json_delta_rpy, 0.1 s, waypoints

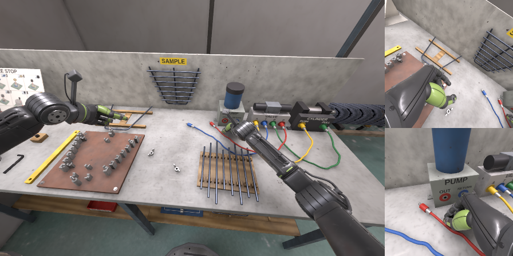R 671 -107 15, 30 47 -83, 84 -54 0, 0, tips 15 41 124, 17 52 125, 7 44 70, -10 41 62, -21 40 56. L 513 331 200, 39 -69 -61, -66 -67 34, 14, tips 15 -26 125, 15 -67 125, 7 -43 74, -10 -40 66, -21 -39 60. Base. Camera 105 10 553, 72 7 -69, 10 -99 0

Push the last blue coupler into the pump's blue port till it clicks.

{"right": {"position": {"x": -13.9, "y": 21.3, "z": -0.2}, "rotation": {"roll": 0.0, "pitch": 0.1, "yaw": 0.0}, "thumb": {"thumb_x": 2.0, "thumb_y": 14.6, "thumb_z": -5.0}, "index": {"index_x": 3.0, "index_y": -16.2, "index_z": -6.1}, "middle": {"middle_x": 0.0, "middle_y": 0.0, "middle_z": -2.5}, "ring": {"ring_x": 0.0, "ring_y": 1.0, "ring_z": -3.3}, "little": {"little_x": 0.3, "little_y": 1.5, "little_z": -3.0}}, "left": {"position": {"x": 0.0, "y": 0.1, "z": 0.0}, "rotation": {"roll": 0.1, "pitch": 0.1, "yaw": 0.8}, "thumb": {"thumb_x": -0.1, "thumb_y": -0.1, "thumb_z": 0.0}, "index": {"index_x": 0.7, "index_y": -0.6, "index_z": 0.9}, "middle": {"middle_x": -0.1, "middle_y": -0.1, "middle_z": 0.2}, "ring": {"ring_x": 0.0, "ring_y": 0.1, "ring_z": -0.1}, "little": {"little_x": -0.6, "little_y": 0.1, "little_z": -1.5}}, "base": {"forward": -0.1, "left": 0.1, "turn_left": 0.0}}
